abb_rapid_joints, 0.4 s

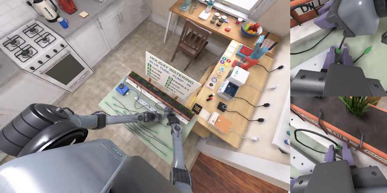R joints 7 5 -29 58 -14 -20 1, 483 -30 943, 50 42 -75, 64 -77 0, 21. L joints 0 11 -49 70 1 -21 12, 384 -16 938, 51 -43 -75, -64 -76 0, 21. Torso joints 786. Base. Camera 202 31 1891, 25 19 -95, 60 -80 0
T_ROB_R: MoveAbsJ [7.1,4.5,-29.2,58.2,-14.0,-20.3,1.3], vmax, fine, tool0;
T_ROB_R: g_MoveTo 21.3;
T_ROB_L: MoveAbsJ [0.3,11.0,-49.3,69.7,0.9,-20.8,11.8], vmax, fine, tool0;
T_ROB_L: g_MoveTo 20.8;
Set_torso [786.4];
Set_base [0.0,0.0,0.0];

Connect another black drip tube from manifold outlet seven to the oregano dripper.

T_ROB_R: MoveAbsJ [3.0,8.9,-29.9,70.6,-15.7,-30.6,1.9], vmax, fine, tool0;
T_ROB_L: MoveAbsJ [-3.1,17.9,-50.4,84.3,0.4,-32.0,12.4], vmax, fine, tool0;
Set_base [0.0,0.1,0.0];
